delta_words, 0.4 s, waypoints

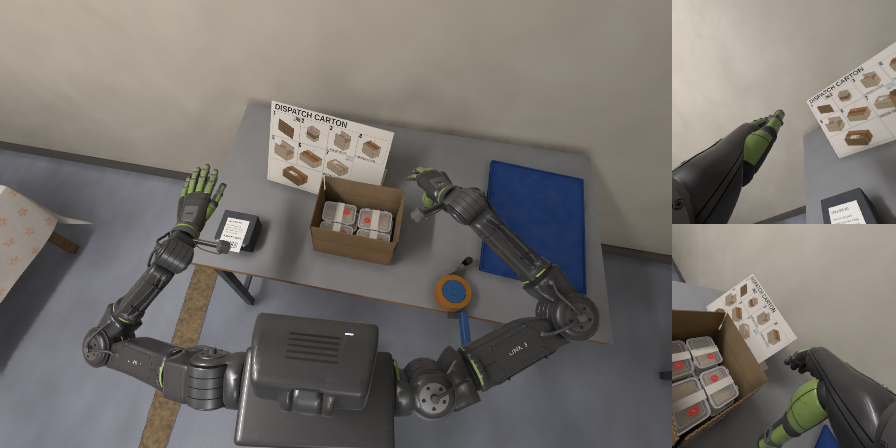R 224 868 500, -5 99 16, -30 -17 94, 96, tips 15 -12 123, 21 106 124, 4 107 126, -12 107 122, -27 103 103. L -337 873 472, 2 87 49, -3 49 -87, 29, tips 55 -104 74, 27 -141 100, 4 -154 102, -18 -145 97, -39 -120 89. Base. Camera 1977, 0 90 43, 100 0 0

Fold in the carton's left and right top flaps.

R right 7 down 52 away 2 tipnear 3 ccw 17 tipleft 4t500500500i500500501m500500500r500500500l500502499 L right 29 down 46 away 27 tipnear 5 cw 26 tipleft 5 open 1t500500500i500497496r500500501l499498497 B500500500
